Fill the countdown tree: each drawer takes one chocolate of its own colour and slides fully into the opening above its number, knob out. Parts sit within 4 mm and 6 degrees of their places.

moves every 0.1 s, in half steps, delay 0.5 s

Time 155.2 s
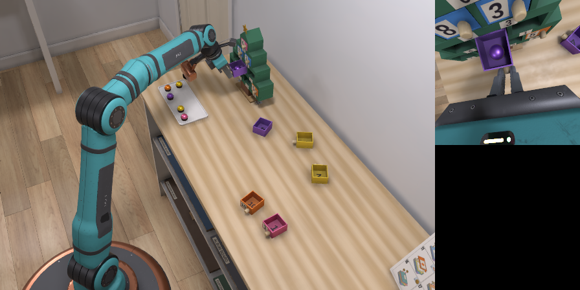C546 R501803637542589517538500408012

R525496509508500487500
R525498509505500489500
R521496509505500491500
R519498506
R515496506502500496500
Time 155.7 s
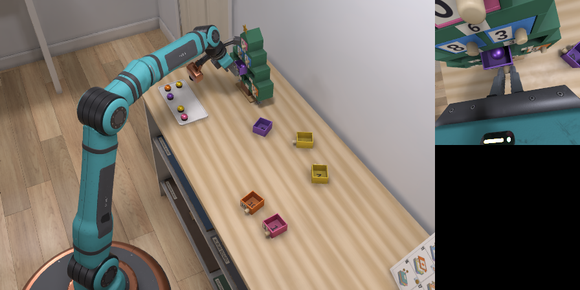C546 R507802639548585522542500409012

R512496501
R508496501
hold
hold
R502496498500500500516
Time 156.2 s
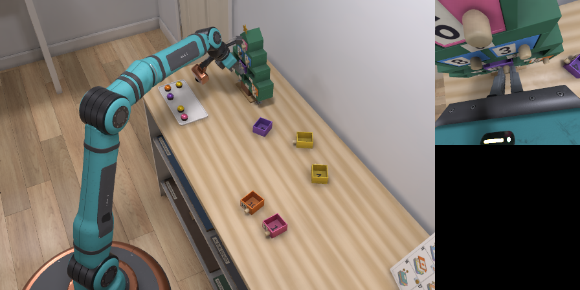C546 R512802642554580525542500409012

hold
hold
hold
R495496495
R481494488
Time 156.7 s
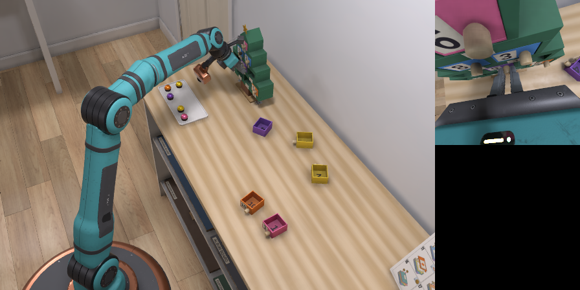C546 R513802642554580525542500409013

R460496479500504502500
R435502468500512504500
R409518457496532514500
R386534446493556525500
R368544442493580539512
R358552440496596546500
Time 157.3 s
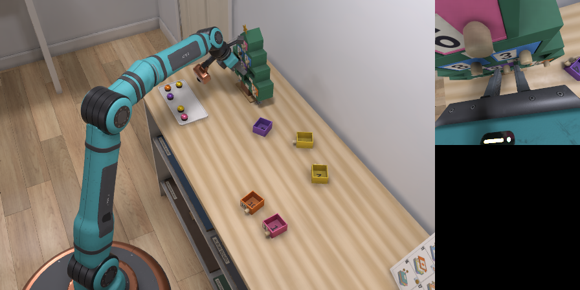C546 R512801641554580525542500409028

R354552440504604551500
R352550444512606550500
R357546448518602549500
R366542456523596543500
R389534464522580533500
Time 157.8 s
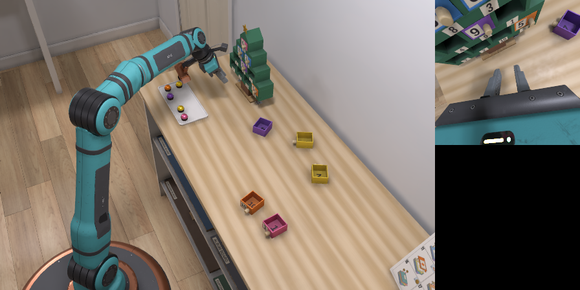C546 R489808631545589504506501400040

R420524476517558522500
R453514486512532514500
R479506493505514507500
hold
hold
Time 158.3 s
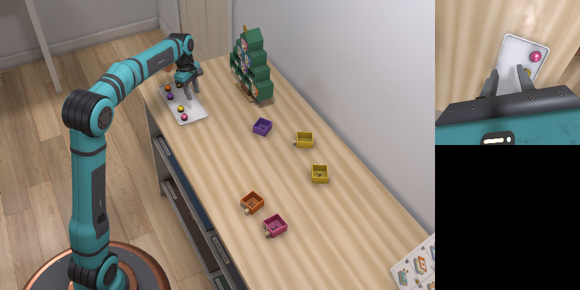C546 R457819620508599494433501426040

R500496498
hold
R500506498
R500522498502500500500
R500534498
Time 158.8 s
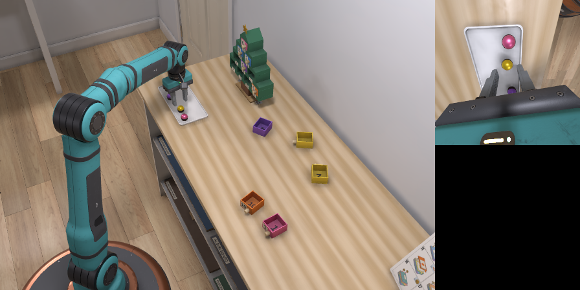C546 R449822618500600499419500441040

R500540498
R500534498
R500524500
R500512498
hold
hold
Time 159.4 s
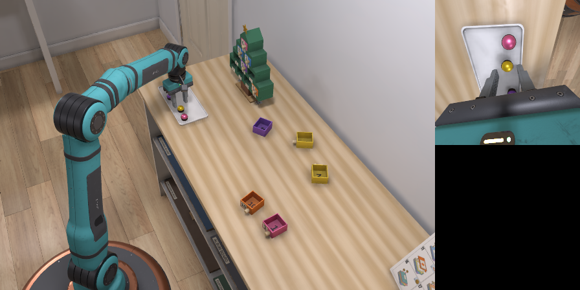C546 R449826618500600500419500441040

hold
R500498498500500500497
hold
hold
R498496498500500500497
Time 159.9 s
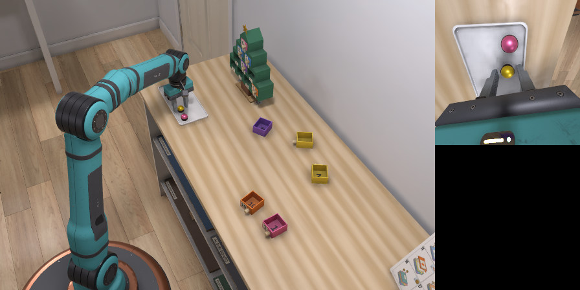C546 R449831618500600500419500441040

hold
R498496498500500500497
hold
R500498498502500500497
hold
R500498498500500500497
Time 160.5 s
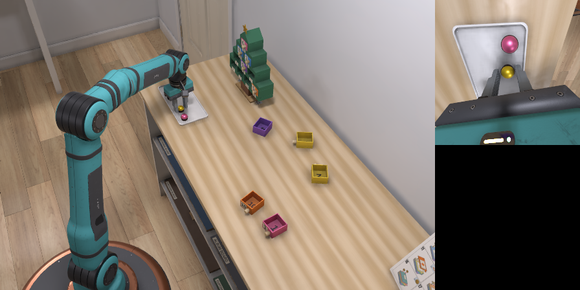C546 R449831618500600500419500441034

hold
hold
hold
hold
R502484496502502500500
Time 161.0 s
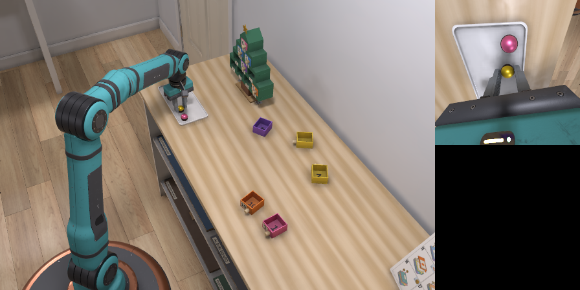C546 R449831618500600500419500441029

R511468491502506500500
R537446478502514500500
R569434464504522500500
R603432450504528500500
R622438440504528500500
R635450434504526500500
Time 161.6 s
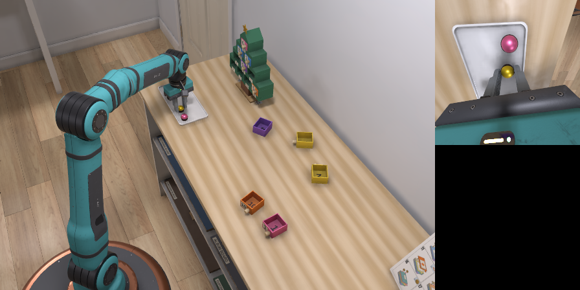C546 R449830618500600500419500441028

R639460432504524500500
R643468433506522501500
R645476433504522500500
R647482433504520498500
R647488435504520498500
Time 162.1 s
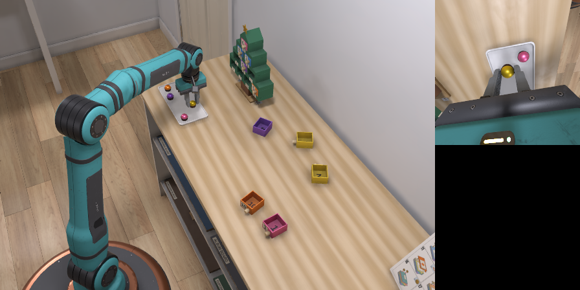C546 R468817609499600503410500457028

R648494439504520498500
R648502441502520498500
R652510444498522498500
R652516446496522498500
R651522448494522499500
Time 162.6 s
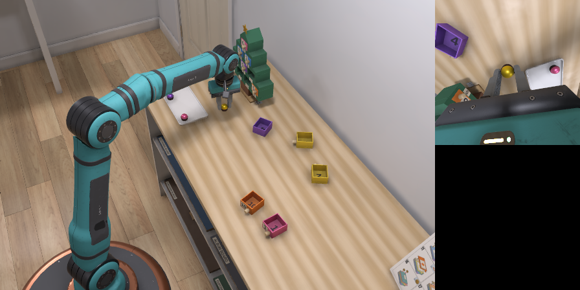C546 R501811595499600507404501473028

R649528450492522501500
R649530454490522501500
R642532457490522499500
R617528466492518499500
R584520474494512499500
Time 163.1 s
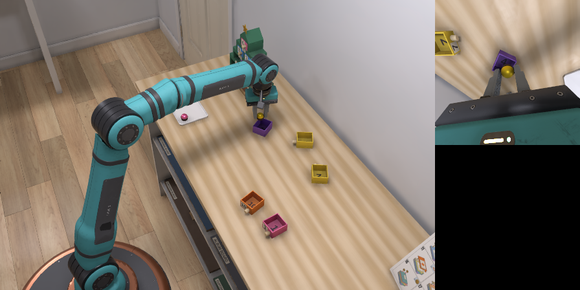C546 R535813582500600508401501490028

R544508485
hold
R500498500
hold
hold
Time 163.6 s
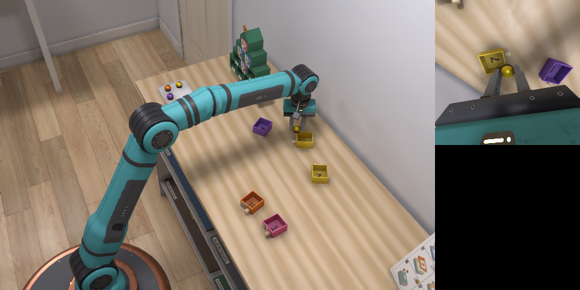C546 R566820572499600502400499506028

hold
hold
R496496503
R495496505
hold
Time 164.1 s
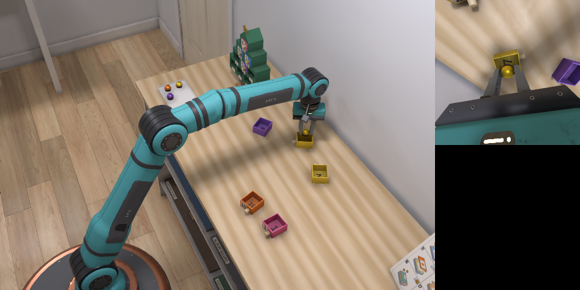C546 R570820570500600500400500507028

hold
hold
R496514498
R496532498500502500500
R496546498
R498544498
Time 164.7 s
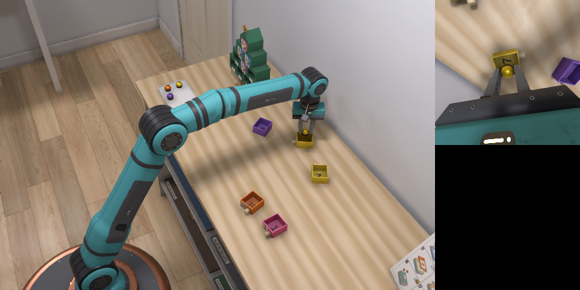C546 R569820571500600500400500507028

R498534498
R498522500
R496512500
R496506502500500498504
R498500500
hold
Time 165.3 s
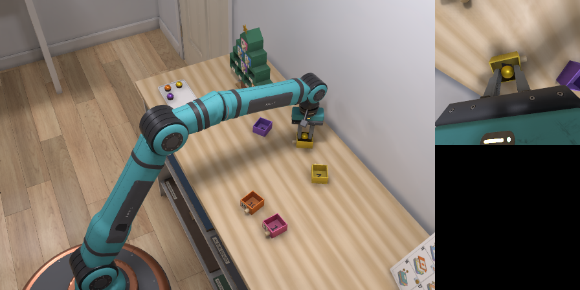C546 R569829571500600500400500508028

hold
hold
hold
R496480500
R496464500500498500500
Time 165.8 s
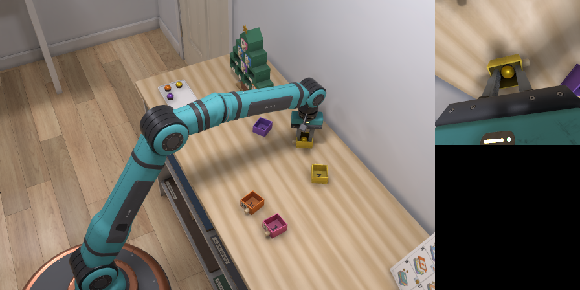C546 R569831571500600500400500508032

R496450500498492500500
R494450499496480500497
R484460496488454499500
R477470493482426498500
R471482490477400493500
R471490490475388489500
R471494492476382483500
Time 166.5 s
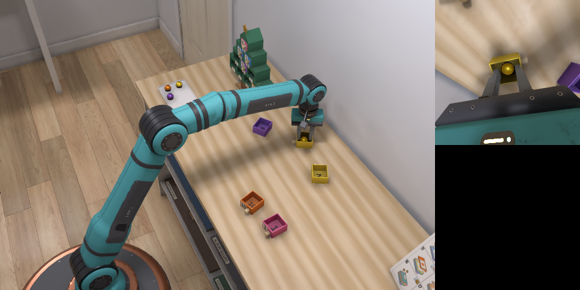C546 R569826571500600500400500505032

R470496494478382479500
R472498497483384478500
R472500501489394478500
R472502501492418483500
R474502499497448488500
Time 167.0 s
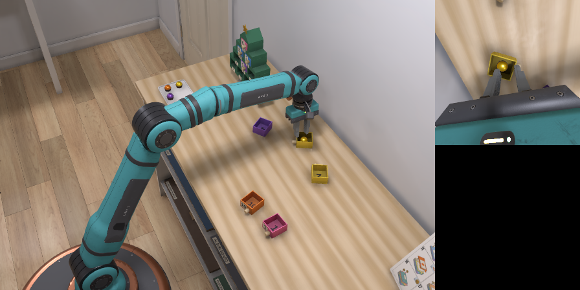C546 R564821569510599488418501442029

R482502500499474494500
hold
hold
R498498500
hold
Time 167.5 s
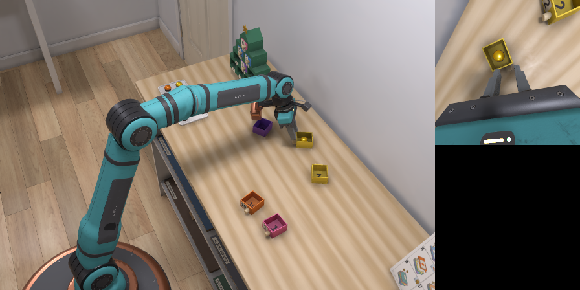C546 R558822569534594495485500401029

hold
hold
R498498498
hold
hold
hold
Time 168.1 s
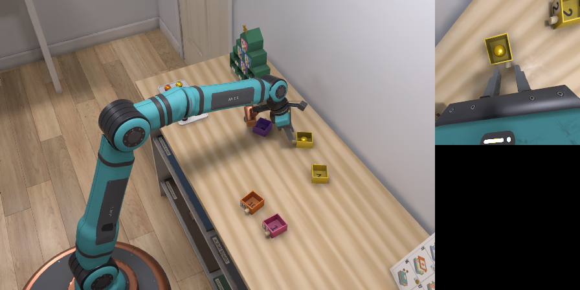C546 R557822569536593497492500400029

R502514498
R506532499
R508546497
R508544499
R504532498
R502520498
R500510498
hold
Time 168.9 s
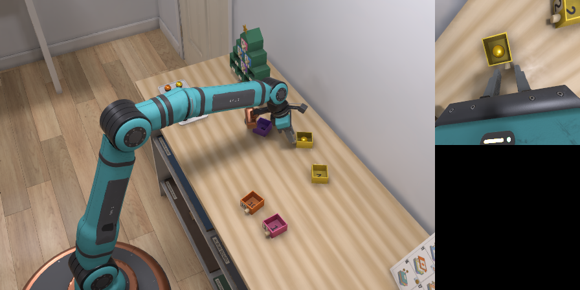C546 R558827568536593497492500400029

hold
R498498500500500500470
hold
hold
hold
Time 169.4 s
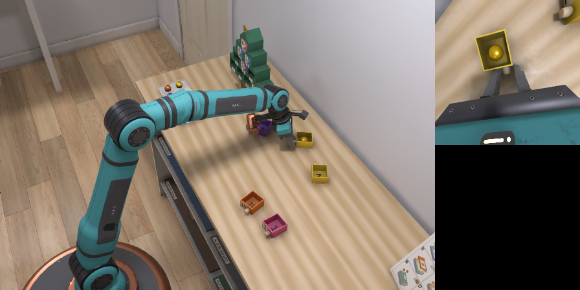C546 R559832568536593497492500400029

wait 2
R494482503
R483466508
R457448523500498498500
R427444537
R403446555
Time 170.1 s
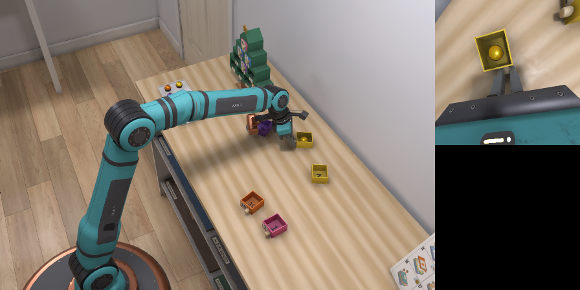C546 R559832568536593497492500400012

R390456563500500498500
R383468568500502498500
R381478570500502498500
R380484572500502498500
R384488575500500496500
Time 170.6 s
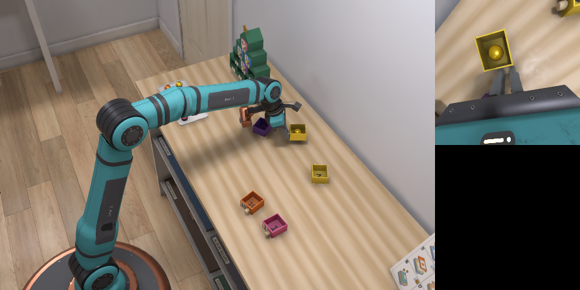C546 R548823574536593497493500400012

R386492577500500496500
R389496581500498496500
R395498588500494496500
R400496597501490494500
R409494604501484494500
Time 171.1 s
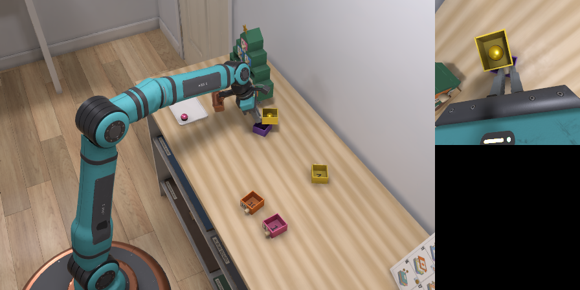C546 R522818590539592497491500400012

R418494613500480496500
R429494618500474498500
R437492623500472498500
R444490628502468496500
R454490629502466496500
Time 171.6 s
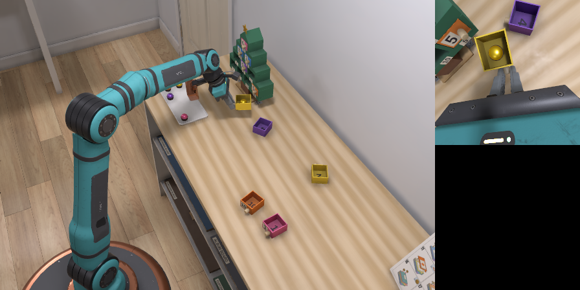C546 R498818611543590498497500400012

R473492622502464498500
R493492606502464500500
R511494576502472500500
R519494545
R516494518500494498500
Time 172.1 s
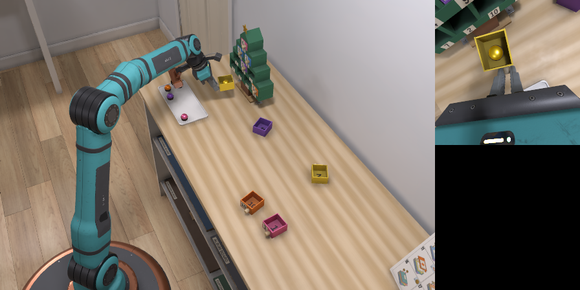C546 R484817640545589508519500402012

hold
R502496500500498500500
R500496498
hold
R502498498
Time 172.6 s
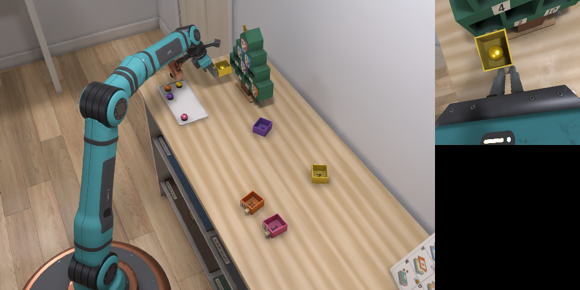C546 R485816656542589516536500407012

R508496501500502500500
R516496504502504500500
R518496504
R514498504
R507500505
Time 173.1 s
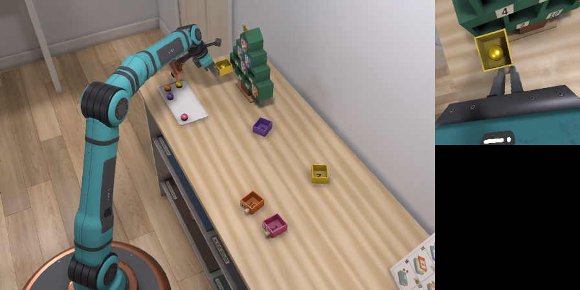C546 R485816657542589517537500407012

R503502506
R505500505
R510496501500496500500
R520488500500490498500
R528484499502486496500
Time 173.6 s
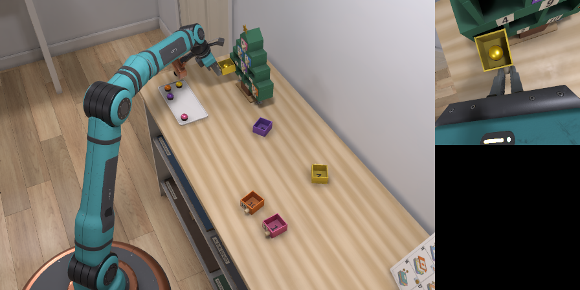C546 R488816658542589517535501406012

R530484504503490492500
R528490505505496489500
R525494509506500487500
R525496509506500487500
R525494509507500489500
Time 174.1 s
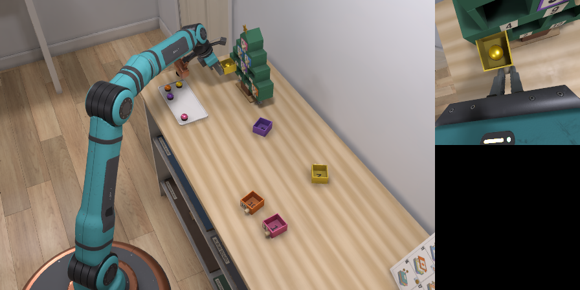C546 R491815659542589519540500408012

R525496509507500489500
R525496509507500489500
R523496509505500489500
R519496506
R515496506
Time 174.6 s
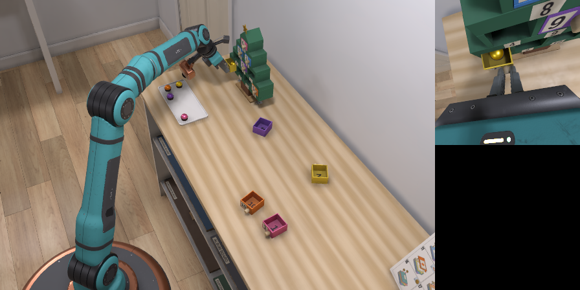C546 R497815661549584523541500409012

R512496503
R508496501
hold
hold
R502498500500500500516
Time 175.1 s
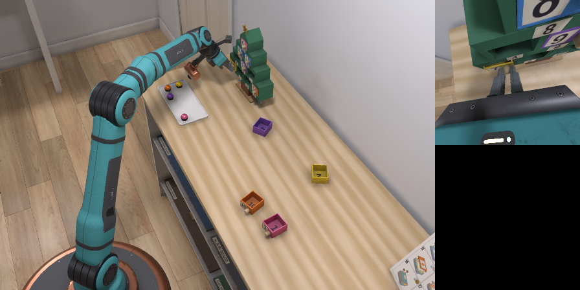C546 R502814664555580526541501409012

hold
R502498500
hold
R500498498
R489496493
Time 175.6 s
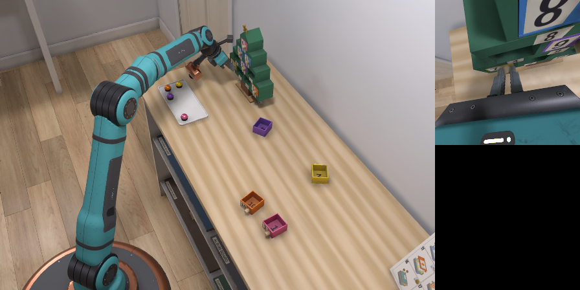C546 R503814664554580525541501409021

R472496484
R444496479500504504500
R418498478497510512500
R386510480491522527500
R361520483485532540512
R341524485483540554500
R334524486485544561500
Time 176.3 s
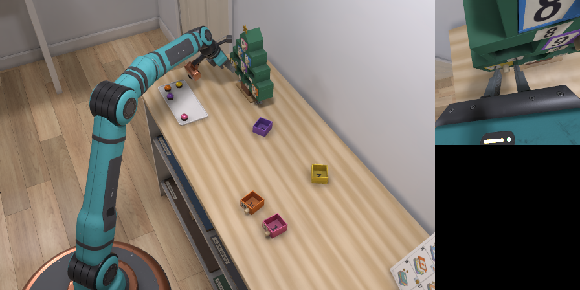C546 R500814663554580525541501409028

R340522487490546563500
R354520490493542558500
R388512492497532544500
R422508495498520530500
R460502497500510516500
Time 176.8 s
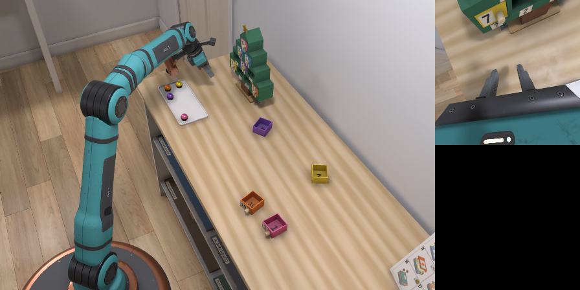C546 R472818659535593509521501402040

hold
hold
hold
hold
hold
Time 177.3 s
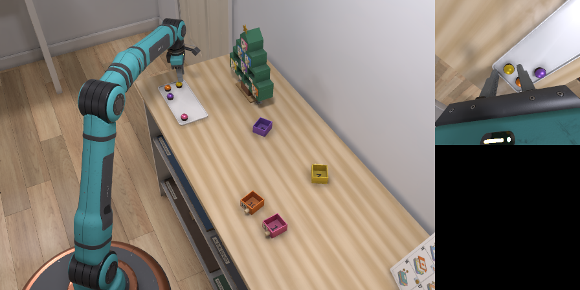C546 R446822658502600500495500400040

R500496496
hold
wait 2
R500514498
R500528498
R500540498
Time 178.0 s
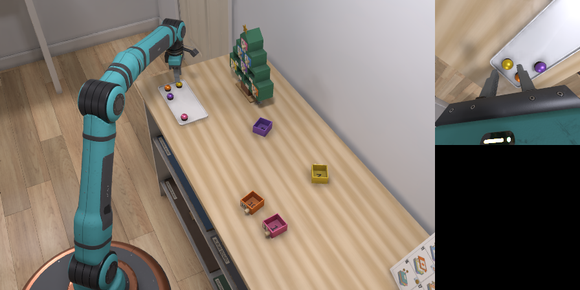C546 R445822658500600500494500400040

R500538498
R500530496
R500518498
R500506498
hold
R498498498500500500497
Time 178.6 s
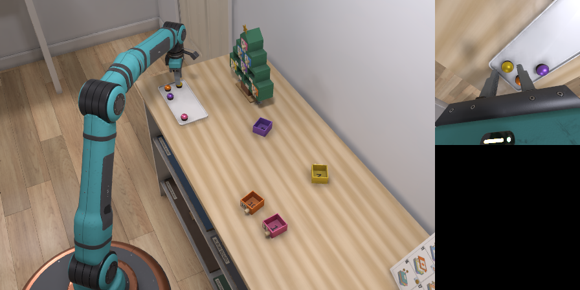C546 R445827658500600500494500400040

hold
R500498498500500500497
hold
R500496496502500500497
hold
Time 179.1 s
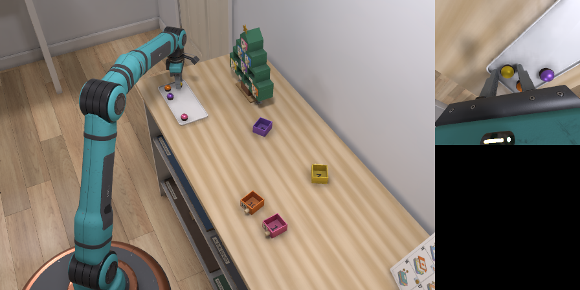C546 R445831658500600500494500400040

R498496496500500500497
hold
R500498500500500500497
hold
hold
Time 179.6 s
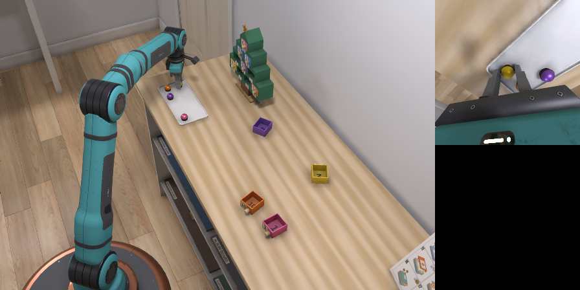C546 R445831658500600500494500400032

hold
R503482494
R510468487
R535454462
R564452435
R591458410
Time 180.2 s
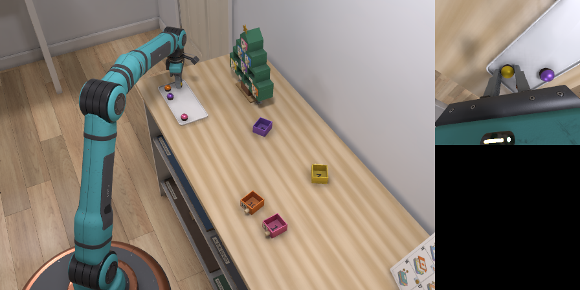C546 R445831658500600500494500400029

R605468396
R610478388500502500500
R612482387
R614486387
R614490387
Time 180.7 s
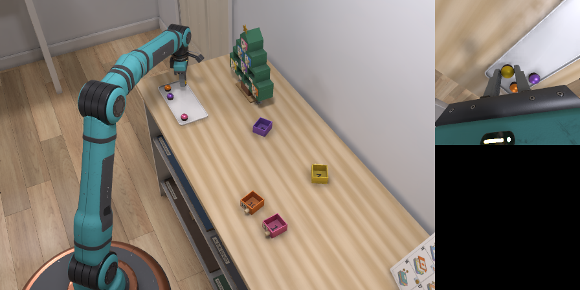C546 R455823648500600500494500400029

R614492387
R614494387
R614494387
R614494387
R614496387
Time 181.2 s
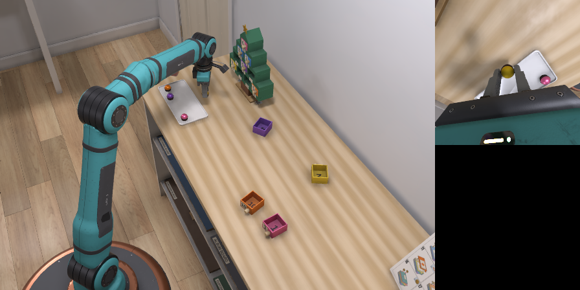C546 R480820624500600501494501400029

R614498387498502500500
R614498387
R616500389
R616500389
R614500389
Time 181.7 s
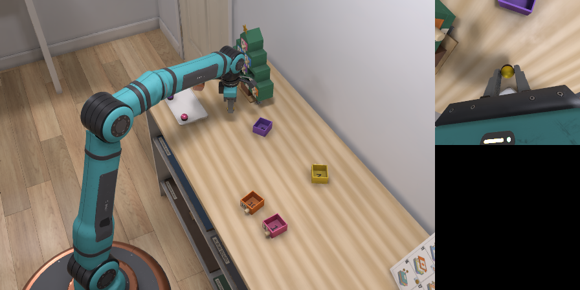C546 R505819599500600501494501400029

R614500387
R614500387
R614502387498502498500
R614502389
R614502389
